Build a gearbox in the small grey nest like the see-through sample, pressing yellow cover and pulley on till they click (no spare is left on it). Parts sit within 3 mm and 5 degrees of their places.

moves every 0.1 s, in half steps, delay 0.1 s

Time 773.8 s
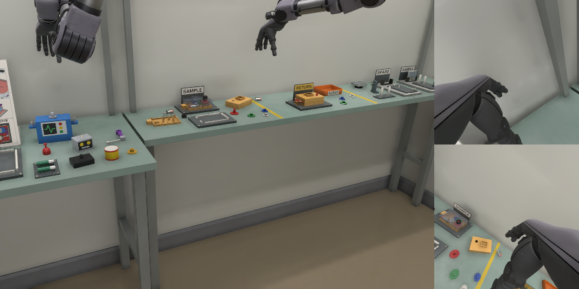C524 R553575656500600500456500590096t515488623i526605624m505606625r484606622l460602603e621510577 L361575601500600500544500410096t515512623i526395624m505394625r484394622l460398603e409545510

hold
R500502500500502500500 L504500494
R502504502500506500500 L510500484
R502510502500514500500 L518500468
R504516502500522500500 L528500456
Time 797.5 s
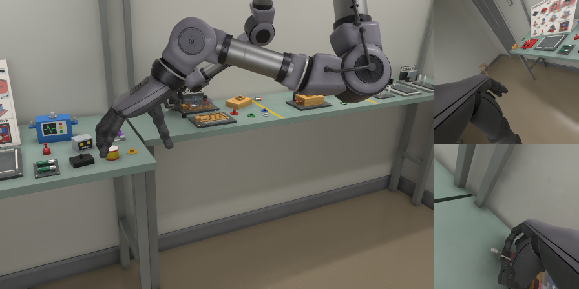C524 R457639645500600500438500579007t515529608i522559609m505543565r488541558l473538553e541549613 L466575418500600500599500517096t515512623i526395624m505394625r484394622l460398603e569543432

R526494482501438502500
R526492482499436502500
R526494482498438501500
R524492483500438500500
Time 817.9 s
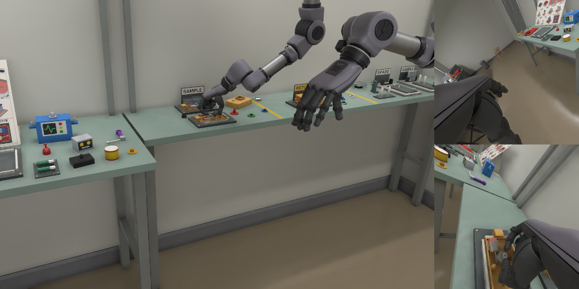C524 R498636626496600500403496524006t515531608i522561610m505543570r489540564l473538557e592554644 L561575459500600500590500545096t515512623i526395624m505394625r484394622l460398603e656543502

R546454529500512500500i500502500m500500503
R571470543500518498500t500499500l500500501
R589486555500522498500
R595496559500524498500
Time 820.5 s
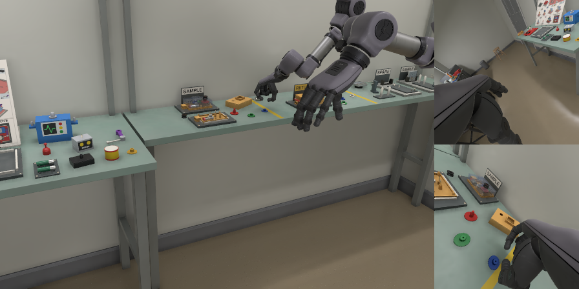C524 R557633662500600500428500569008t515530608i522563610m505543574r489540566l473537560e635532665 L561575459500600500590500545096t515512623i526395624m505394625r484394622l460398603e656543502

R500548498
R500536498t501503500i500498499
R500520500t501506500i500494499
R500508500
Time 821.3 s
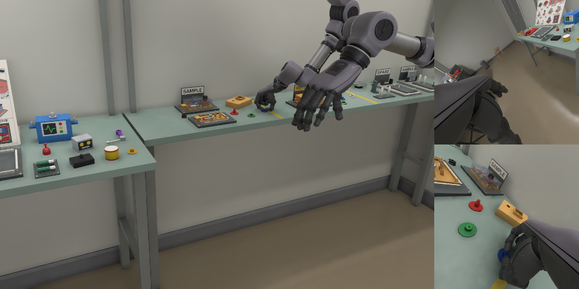C524 R557643662500600500428500569000t516535609i522557610m505543574r489540566l473537560e629537663 L561575459500600500590500545096t515512623i526395624m505394625r484394622l460398603e656543502

Rt500502498r500500497
Rt501504499i500497499m500500497l500500497
Rm500500497r500500497
Ri500497499m500500497r500500497l500500498
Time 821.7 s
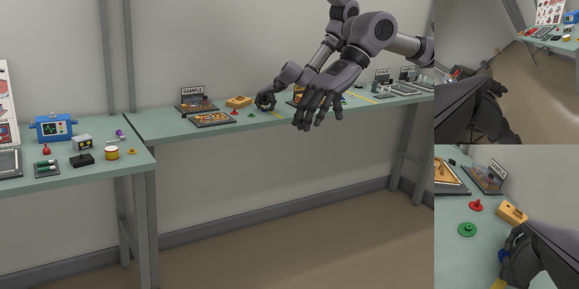C524 R557643662500600500428500569000t516535607i522556609m505543571r489540563l473537557e629537663 L561575459500600500590500545096t515512623i526395624m505394625r484394622l460398603e656543502

Rt500503499m500500497l500500498
R498492500i500496499m500500497r500500497l500500498
R496482498500498500500m500500497r500501498l500501498
R480478490502488500500
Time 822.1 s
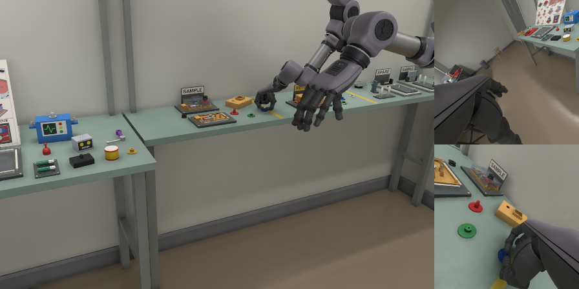C524 R557642662500600500428500569000t515535608i522556609m505543567r489540559l473537555e629536663 L561575459500600500590500545096t515512623i526395624m505394625r484394622l460398603e656543502

R460480479500474502500
R436480469500458502500t501504499i500496498m500501499r500501499l500501499
R423480461500446502500
R411480453498440502500
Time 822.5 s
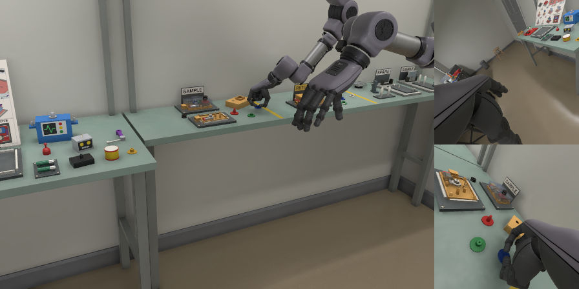C524 R547637657499600500413499550000t515535608i522556610m505544565r488542558l473539553e628537664 L561575459500600500590500545096t515512623i526395624m505394625r484394622l460398603e656543502

R409480453498438502500
R407478453500438502500
R409480455500438502500
R409480455500438502500
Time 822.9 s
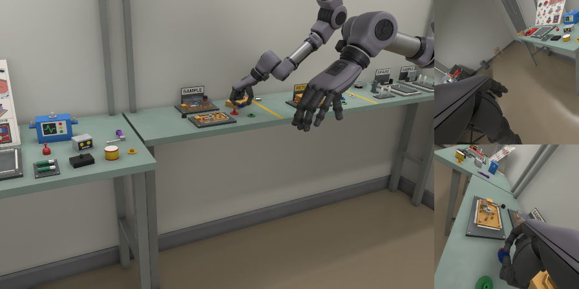C524 R526633646498600499400498505000t515535608i522556610m505544565r488542558l473539553e618541667 L561575459500600500590500545096t515512623i526395624m505394625r484394622l460398603e656543502

R411478455500438502500
R411480453500438502500
R419482457500442502500
R433486465500452502500
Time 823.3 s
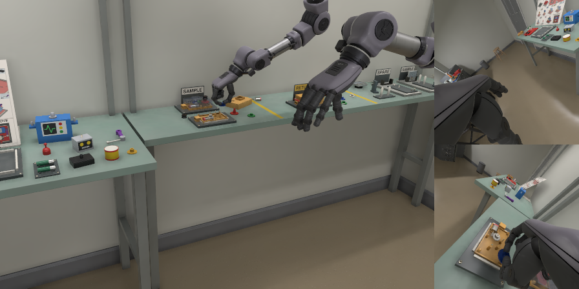C524 R506628636497600498408497460000t515535608i522556610m505544565r488542558l473539553e603546668 L561575459500600500590500545096t515512623i526395624m505394625r484394622l460398603e656543502

R450494473500462500500
R470508484500476500500
R482518492500490500500
R496520496
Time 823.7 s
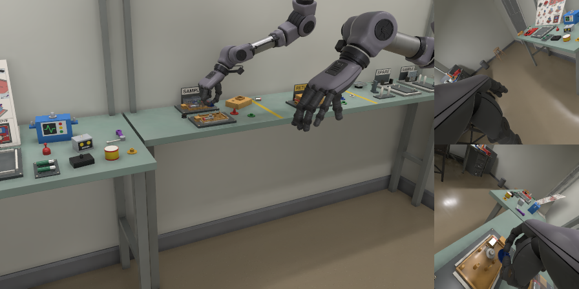C524 R496628631497600497421496439000t515535608i522556610m505544565r488542558l473539553e588549668 L561575459500600500590500545096t515512623i526395624m505394625r484394622l460398603e656543502

R500516498498500500500
R500510500
R500504502
hold
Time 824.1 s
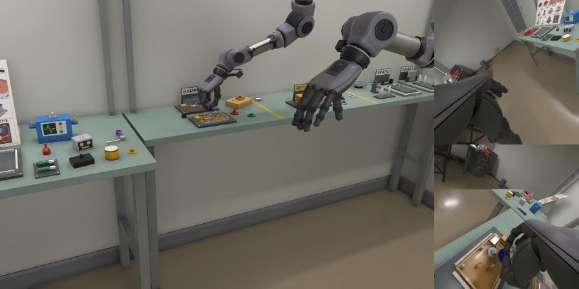C524 R496631631497600497421495439000t515535608i522556610m505544565r488542558l473539553e586549666 L561575459500600500590500545096t515512623i526395624m505394625r484394622l460398603e656543502

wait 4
R500506498
R500510498502498500500
R500508498
R500508500
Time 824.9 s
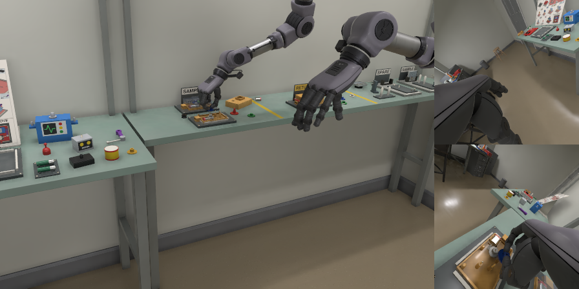C524 R496632630497600497421496438000t515535608i522556610m505544565r488542558l473539553e586550666 L561575459500600500590500545096t515512623i526395624m505394625r484394622l460398603e656543502

R500508500
R500506500
R500504500
R500504500
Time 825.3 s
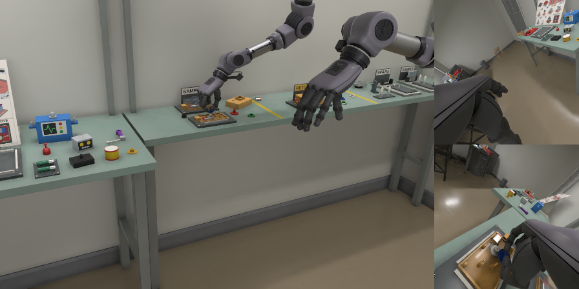C524 R496634630497600497422496438000t515535608i522556610m505544565r488542558l473539553e586550665 L561575459500600500590500545096t515512623i526395624m505394625r484394622l460398603e656543502

R500504500
hold
hold
hold
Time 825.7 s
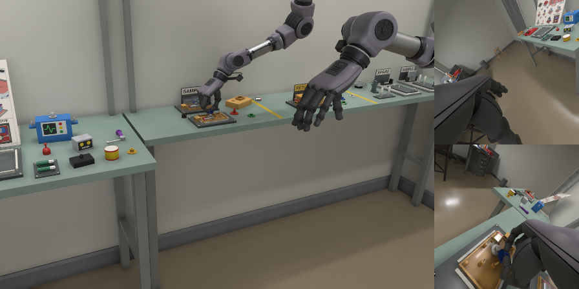C524 R496635630497600497422496438000t515535608i522556610m505544565r488542558l473539553e585550665 L561575459500600500590500545096t515512623i526395624m505394625r484394622l460398603e656543502

R500504500
R500508500
R500510500t502503499i500495497l500501499
R500510500
R500508500
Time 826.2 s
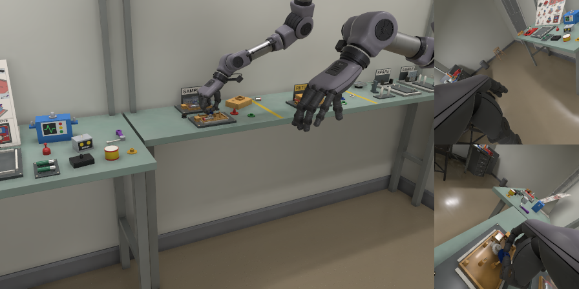C524 R496636630497600497422496438000t515535608i522556609m505544565r488542558l472539553e585550664 L561575459500600500590500545096t515512623i526395624m505394625r484394622l460398603e656543502

R500504500
hold
hold
Rt501502500i500498499
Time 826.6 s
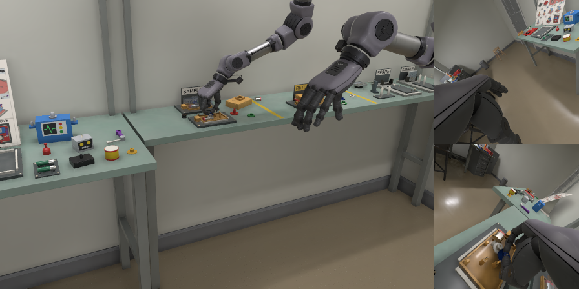C524 R496637630497600497422496438000t516535608i522555609m505544565r488542558l472540552e584550663 L561575459500600500590500545096t515512623i526395624m505394625r484394622l460398603e656543502

Rt500500501i500499500
Rt500499500i500501500
hold
Rt500499500i500501500
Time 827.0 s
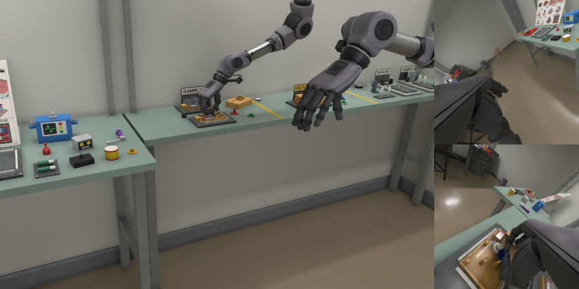C524 R496637630497600497422496438001t516534609i522556610m505544565r488542558l472540552e584550663 L561575459500600500590500545096t515512623i526395624m505394625r484394622l460398603e656543502

R500500500t500498500i500501500
Rt500496500i500504500
Rt500496500
Rt500498500i500503500m500500503r500499502l500499502
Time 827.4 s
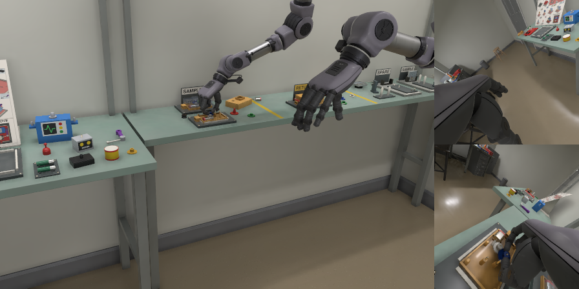C524 R496637630497600497422496438005t516531608i522559609m505544565r488542558l472540552e584550663 L561575459500600500590500545096t515512623i526395624m505394625r484394622l460398603e656543502

Rt500501500m500500506r500499505l500499504
Ri500501500m500500506r500499506l501498505
R500490500m500500505r500499505l500499504
R502476500m500500504r500499504l500499503
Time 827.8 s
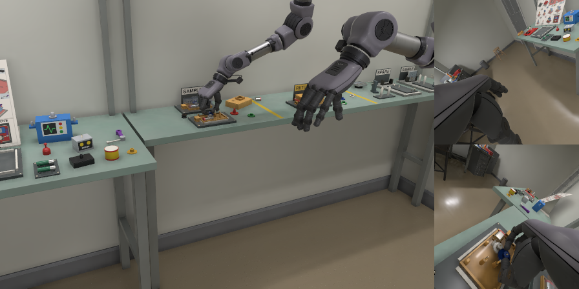C524 R496637630497600497422496438006t516531608i522561609m505544571r489541563l473538556e584550663 L561575459500600500590500545096t515512623i526395624m505394625r484394622l460398603e656543502

R518468506500492500500l500500502
R538466513500482500500t499499500i500501500
R560474523502474498500t499498500i500502500l500500501
R576484527502468498500
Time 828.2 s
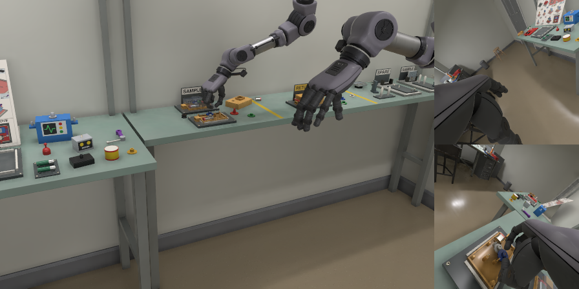C524 R502630632497600498427496431007t516531608i522562609m505544574r489540566l473538559e589548669 L561575459500600500590500545096t515512623i526395624m505394625r484394622l460398603e656543502

R584490529500462498500
R584494529500462498500t500499500
R584494529502464498500
R586492529502462498500
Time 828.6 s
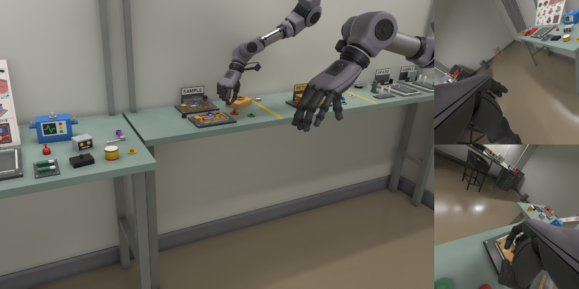C524 R520628639499600499449498414009t515529608i522563609m505544574r489540566l473538559e596540683 L561575459500600500590500545096t515512623i526395624m505394625r484394622l460398603e656543502

R578494527502466498500
R564494523500472498500
R548498517500478498500
R534504512500484498500
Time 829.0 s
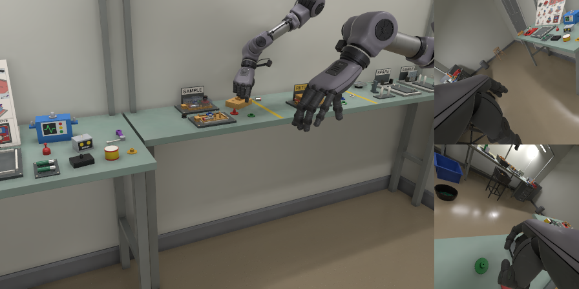C524 R536626644499600500471500404010t515529608i522563609m505544574r489540566l473538559e602532693 L561575459500600500590500545096t515512623i526395624m505394625r484394622l460398603e656543502

R520508506500490498500
R508512502
R502512500
R500508500
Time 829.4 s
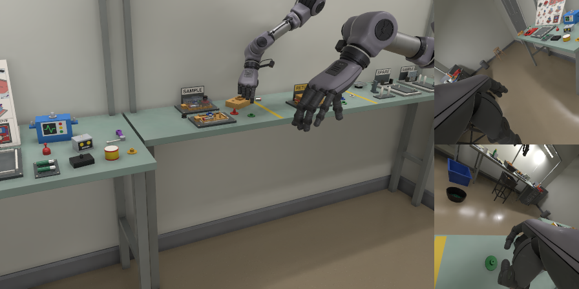C524 R540628646500600500476500403010t515529608i522563609m505544574r489540566l473538559e602531694 L561575459500600500590500545096t515512623i526395624m505394625r484394622l460398603e656543502

hold
hold
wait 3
R500512500
R502524498
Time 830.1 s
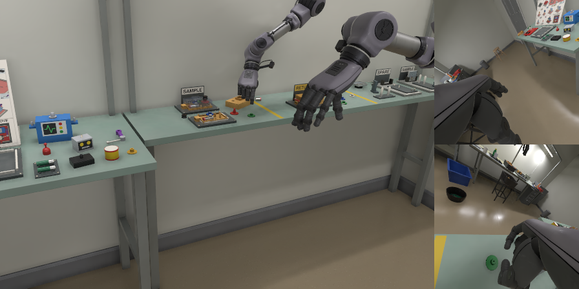C524 R540629646500600500476500403010t515529608i522563609m505544574r489540566l473538559e602531694 L561575459500600500590500545096t515512623i526395624m505394625r484394622l460398603e656543502

R502542496
R502554496500500502500
R500548498
R500536500t500502500i500498500
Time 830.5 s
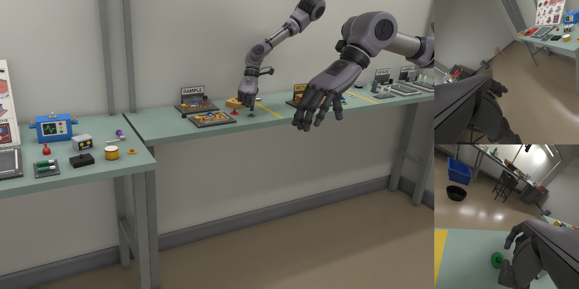C524 R540638645500600500476500403010t515529608i522563609m505544574r489540566l473538559e601536688 L561575459500600500590500545096t515512623i526395624m505394625r484394622l460398603e656543502

R500522502t500505500i499495500
hold
R500502500t500504500i499495500
Ri499495500
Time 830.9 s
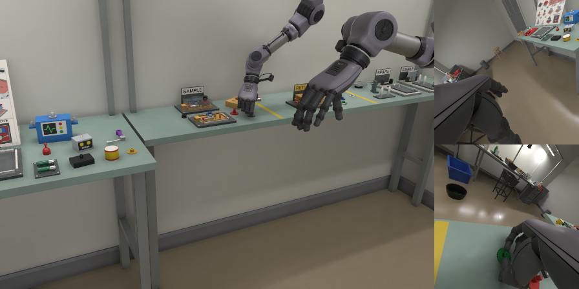C524 R540643645500600500476500403004t515533608i522559610m505544574r489540566l473538559e600539684 L561575459500600500590500545096t515512623i526395624m505394625r484394622l460398603e656543502

R500500500t500502500i499495500
Rt500499500i500499500
Rt501501498i500498498m500500499r500501499l500500499
Rt501503498m500500497r500500497l500500497
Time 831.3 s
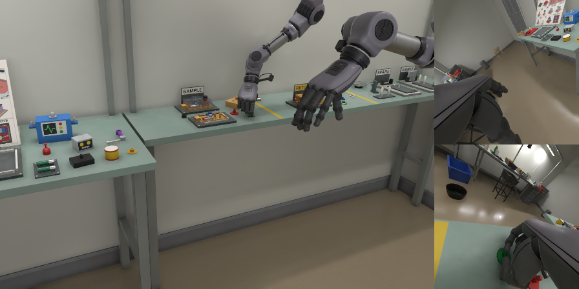C524 R540643645500600500476500403001t515534609i522556610m505544574r489540566l473538559e600539684 L561575459500600500590500545096t515512623i526395624m505394625r484394622l460398603e656543502

Rt501505498i500496498
Rm500500497r500500497
R500498500m500500497r500500497l500500498
R500490500m500500497l500500498
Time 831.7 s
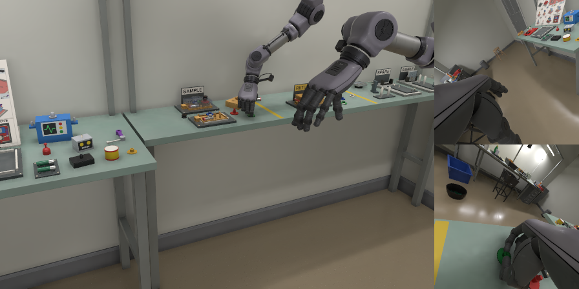C524 R540643645500600500476500403000t515535607i522555609m505544571r489540563l473538556e600539684 L561575459500600500590500545096t515512623i526395624m505394625r484394622l460398603e656543502

R494482498m500500497r500500497l500500498
R474476492500502500500m500500497l500501498
R452474483498506500500
R426470473496508500500m500501498r500501498l500501498
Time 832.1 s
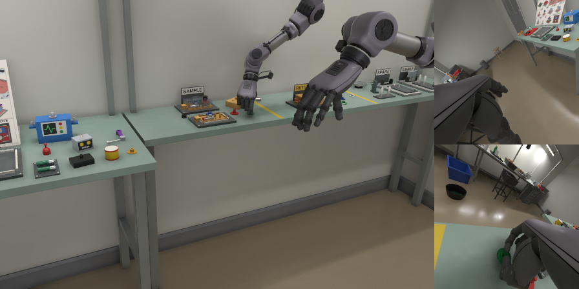C524 R538640644500600500476500403000t515535608i522555609m505544567r489540559l473538554e600538685 L561575459500600500590500545096t515512623i526395624m505394625r484394622l460398603e656543502

R412470469498508500500
R402470467498510500500
R408472467496510500500
R416474471496510502500
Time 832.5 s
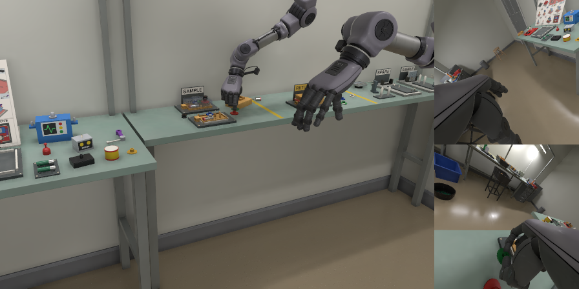C524 R520633638500600498469498405000t515535608i522555609m505545565r488541557l473539552e590542682 L561575459500600500590500545096t515512623i526395624m505394625r484394622l460398603e656543502

R432478475498508502500
R450488481
R464496487500504500500
R480504494
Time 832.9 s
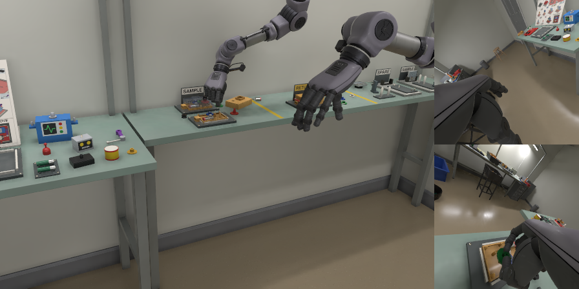C524 R504629632499600496464496407000t515535608i522555609m505545565r488541557l473539552e580545677 L561575459500600500590500545096t515512623i526395624m505394625r484394622l460398603e656543502

R494510496
R500510500
R500506500
hold
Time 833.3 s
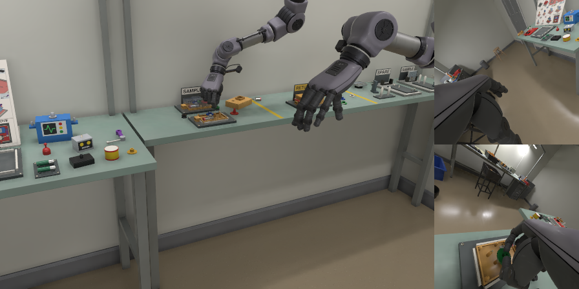C524 R502630631499600496463496407000t515535608i522555609m505545565r488541557l473539552e578546675 L561575459500600500590500545096t515512623i526395624m505394625r484394622l460398603e656543502

hold
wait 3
R500504500
R500508500498500500500
R500510500
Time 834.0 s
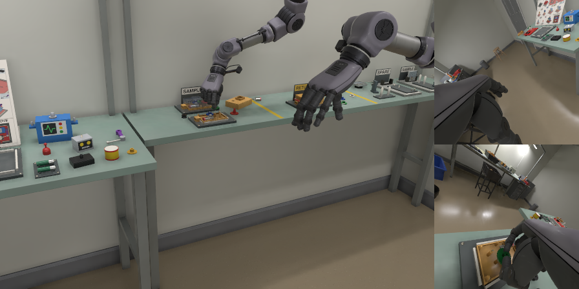C524 R502631631499600496463496407000t515535608i522555609m505545565r488541557l473539552e578546674 L561575459500600500590500545096t515512623i526395624m505394625r484394622l460398603e656543502

R500508502
R500506500
R500506500
R500506500
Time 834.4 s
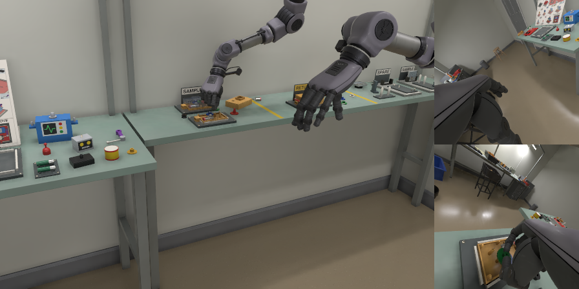C524 R502632631499600495463495407000t515535608i522555609m505545565r488541557l473539552e577546674 L561575459500600500590500545096t515512623i526395624m505394625r484394622l460398603e656543502

R500504500
hold
R500502500
hold
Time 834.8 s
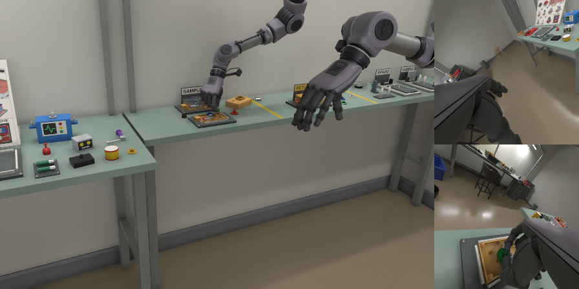C524 R502633631499600495463495407000t515535608i522555609m505545565r488541557l473539552e577547673 L561575459500600500590500545096t515512623i526395624m505394625r484394622l460398603e656543502

Rt500503500i500496498r500501500l500501500
hold
R500504500
R500508500
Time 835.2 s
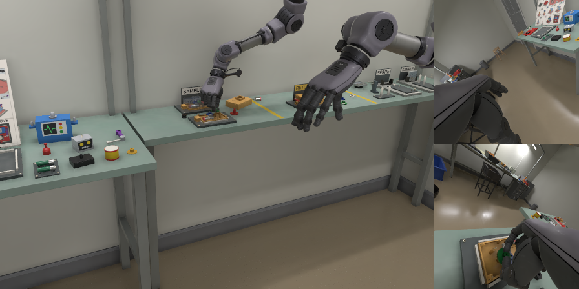C524 R502634631499600495463495407001t515535608i522555609m505545565r488542557l472540552e577547673 L561575459500600500590500545096t515512623i526395624m505394625r484394622l460398603e656543502

R500510500
R500510500
R500508500
R500506500
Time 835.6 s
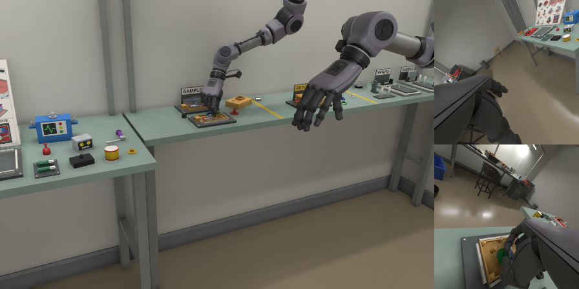C524 R502636631499600495463495407001t515535608i522555609m505545565r488542557l472540552e576547672 L561575459500600500590500545096t515512623i526395624m505394625r484394622l460398603e656543502

hold
hold
R502500500t501502499i500497498
Rt500501500i500499500
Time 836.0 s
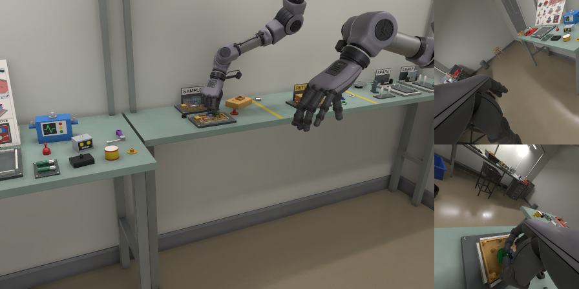C524 R502636631499600495463495407001t515535608i522555609m505545565r488542557l472540552e576547671 L561575459500600500590500545096t515512623i526395624m505394625r484394622l460398603e656543502

R500500500t500499500i500501500
hold
Rt500499500i500501500
Rt500499500i500501500
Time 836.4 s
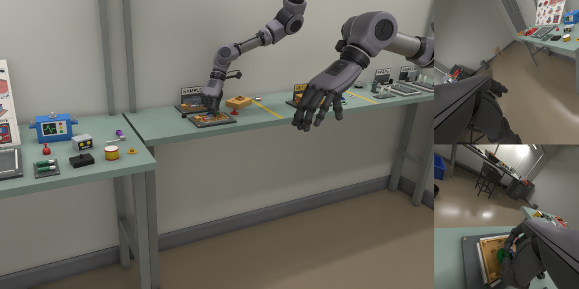C524 R502636631499600495463495407002t515534608i522557610m505545565r488542557l472540552e576547671 L561575459500600500590500545096t515512623i526395624m505394625r484394622l460398603e656543502

Rt500496500i500503500
Rt500496500
Ri500503500
R500498500t500499500
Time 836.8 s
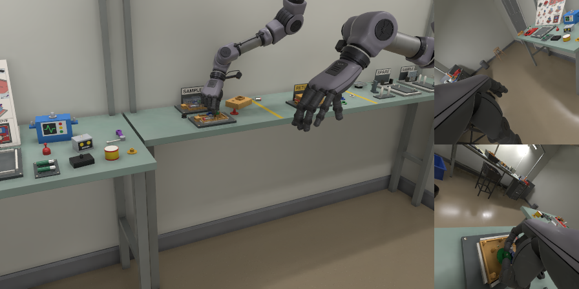C524 R502636631499600495463495407006t515531608i522559610m505545565r488542557l472540552e576547671 L561575459500600500590500545096t515512623i526395624m505394625r484394622l460398603e656543502

R502488502
R508480508i500502500m500499504r500499503l500499503
R528476526502494500500t501500500i500502500m500499506r500499505l500498505
R547476545504490500500i500502500m500499507r500499506l500498505
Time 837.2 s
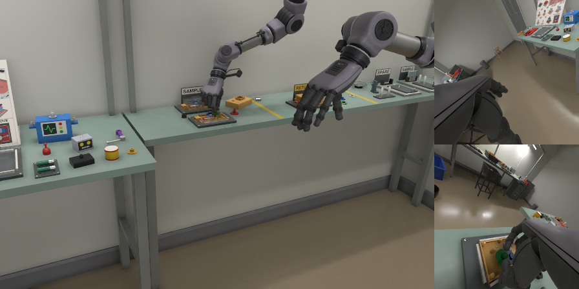C524 R502634632499600496463496407008t514530608i522561610m505545566r488542558l472540553e578546674 L561575459500600500590500545096t515512623i526395624m505394625r484394622l460398603e656543502

R559478559504488498500m500500505r500499505l500499504
R561480561502488498500m500500503r500499504
R553482551502490500500m500500502l500500502
R543486541502490500500
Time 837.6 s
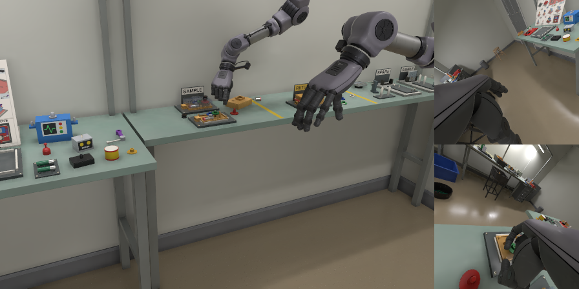C524 R514629643500600498471498404009t515530608i522563610m505544573r489540565l473538558e585538688 L561575459500600500590500545096t515512623i526395624m505394625r484394622l460398603e656543502

R530496528
R518504520502496498500
R510508510
R504510502
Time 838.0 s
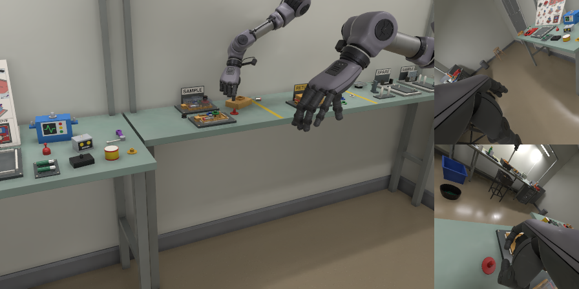C524 R522627651500600500476500403009t515530608i522563610m505544574r489540566l473538560e587532696 L561575459500600500590500545096t515512623i526395624m505394625r484394622l460398603e656543502

R500508500
R500506500
hold
hold
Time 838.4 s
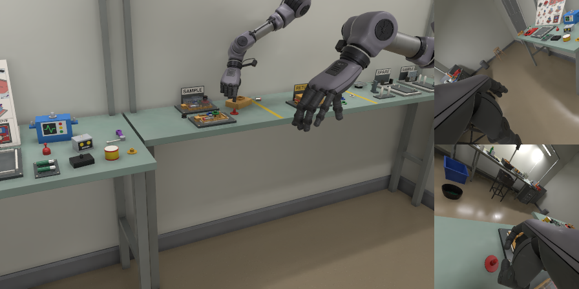C524 R522629651500600500476500403009t515530608i522563610m505544574r489540566l473538560e587533695 L561575459500600500590500545096t515512623i526395624m505394625r484394622l460398603e656543502

hold
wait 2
R500510500
R500524500
R502540498
